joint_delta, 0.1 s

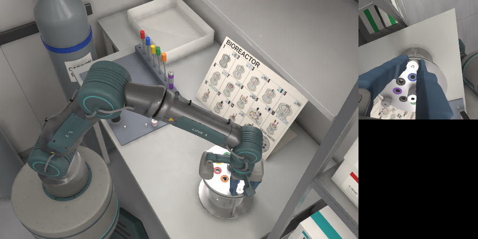R joints 66 28 89 -1 63 -95, 261 -533 206, -1 -1 -100, -48 88 0, 24. Torso joints 174. Base. Camera -248 -668 1223, 50 34 -80, 56 -83 0

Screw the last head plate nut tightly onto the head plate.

R496499500505499802490 B500500500
